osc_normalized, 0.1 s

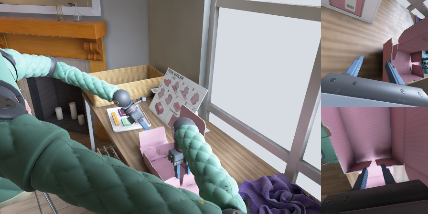R 646 -149 82, 1 0 -100, 100 -1 1, 39. L 666 194 98, 45 -43 -78, -22 -90 37, 64. Base. Camera 157 -824 796, 44 78 -45, 87 -50 0

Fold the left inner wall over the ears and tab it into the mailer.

[-0.003, -0.004, -0.012, 0.000, 0.000, 0.000, 0.46, -0.002, -0.030, 0.011, 0.000, 0.000, 0.000, -0.18, 0.000, 0.000, 0.000]
